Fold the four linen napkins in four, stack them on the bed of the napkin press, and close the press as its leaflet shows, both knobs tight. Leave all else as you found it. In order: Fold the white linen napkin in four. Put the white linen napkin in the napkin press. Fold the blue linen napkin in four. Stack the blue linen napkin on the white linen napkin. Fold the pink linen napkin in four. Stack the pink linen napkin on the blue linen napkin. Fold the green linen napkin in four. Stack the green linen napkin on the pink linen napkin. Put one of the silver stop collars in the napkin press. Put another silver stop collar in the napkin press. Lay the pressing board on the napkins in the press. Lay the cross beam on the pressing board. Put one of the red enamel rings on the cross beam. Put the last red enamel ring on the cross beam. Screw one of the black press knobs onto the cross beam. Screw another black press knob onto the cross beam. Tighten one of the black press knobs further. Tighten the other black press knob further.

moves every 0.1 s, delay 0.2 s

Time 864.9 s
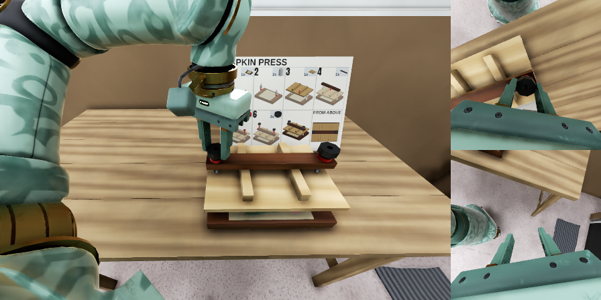C541 R597552224499591542586479547050e605542141 L493551310499600501425499567037e424506327 E534541

L499499500500539499500
L499499499500485500500
hold
hold
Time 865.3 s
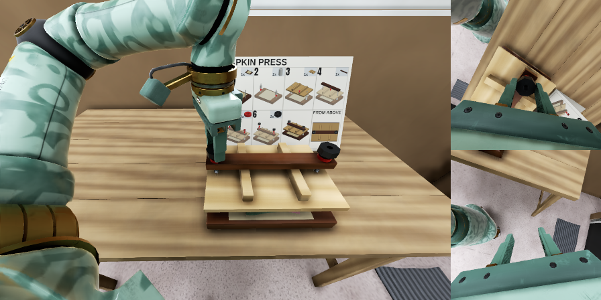C541 R597552224499591542586479547050e605542141 L493551310499600501465499594037e424509328 E534541

hold
hold
L499499499500500500519
hold
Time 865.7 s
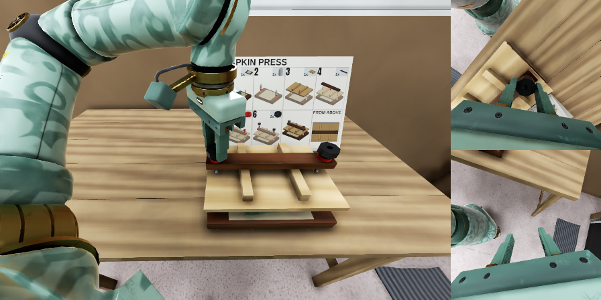C541 R597552224499591542586479547050e605542141 L493551310499600500444499583037e424508328 E534541

hold
L500500500
hold
hold
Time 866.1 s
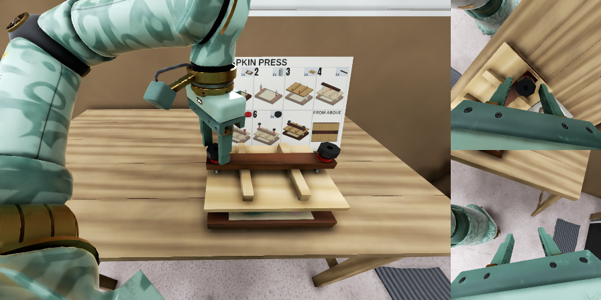C541 R597552224499591542586479547050e605542141 L493551310499600500445499583056e424508328 E534541

hold
L500500500500488500500
L500500500500465500500
L499499499501450500500
L499499499501447500500
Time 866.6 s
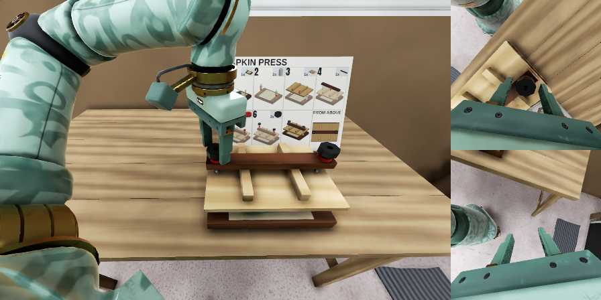C541 R597552224499591542586479547050e605542141 L493551310499600500432499574056e424506327 E534541

L500499500500446500500
L500499500500458500500
L500499500500480500500
hold
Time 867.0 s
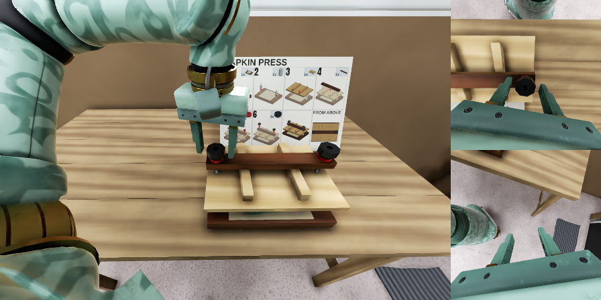C541 R597552224499591542586479547050e605542141 L493551310500600500400500503056e422500323 E534541

hold
hold
hold
L499500499500500500497
hold
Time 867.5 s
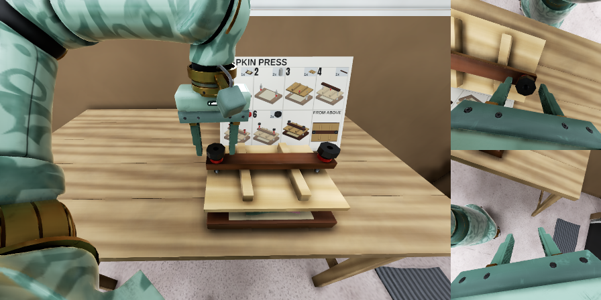C541 R597552224499591542586479547050e605542141 L493551310500600500400500493056e422500323 E534541

L500499499500500500497
hold
L500500500500501500497
hold
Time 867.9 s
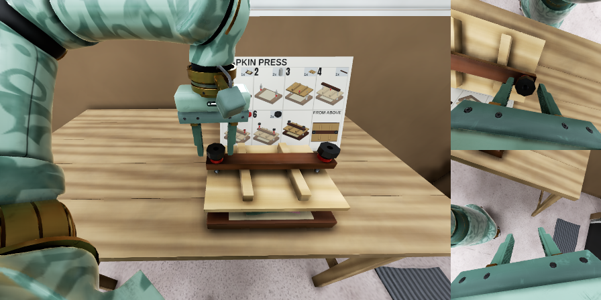C541 R597552224499591542586479547050e605542141 L493551310499600500400499493050e422500323 E534541

L499499500500500500497
hold
L500500499500500500497
hold
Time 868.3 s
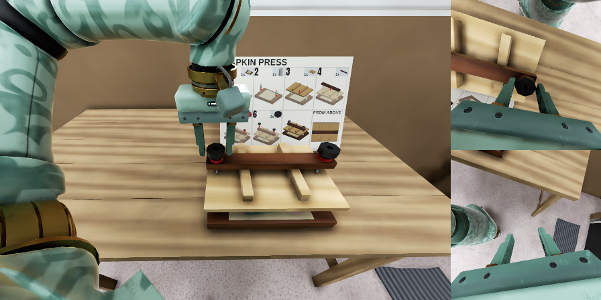C541 R597552224499591542586479547050e605542141 L493551310499600500400499494044e422500323 E534541

L500500500500500500497
L499499500
L499499500500500500497
hold
